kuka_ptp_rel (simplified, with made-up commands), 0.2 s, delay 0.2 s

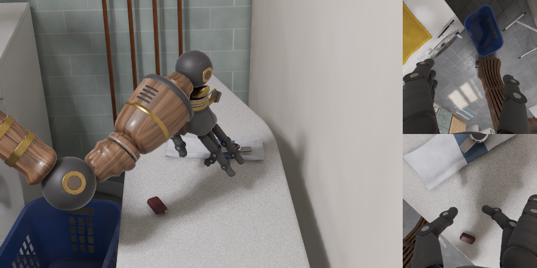R joints 24 39 91 44 -110 79, 551 -463 946, 8 7 -99, 23 -97 -5, 46, tips 0 -33 145, 23 103 129, 0 31 146, -23 102 129. L joints -10 141 120 -47 57 -68, 436 370 1169, 0 0 -100, 0 -100 0, 126, tips 0 76 145, 23 -74 147, 0 -74 147, -23 -74 147. Torso joints 788. Camera -300 -1264 1755, 62 57 -54, 67 -74 -1

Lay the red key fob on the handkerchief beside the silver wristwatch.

R: PTP_REL {A1 -8.25, A2 9.37, A3 4.77, A4 10.46, A5 7.16, A6 -11.45}
R: GRIP(47.0)
L: PTP_REL {A1 -0.26, A2 0.23, A3 -0.19, A4 0.24, A5 -0.14, A6 -0.21}
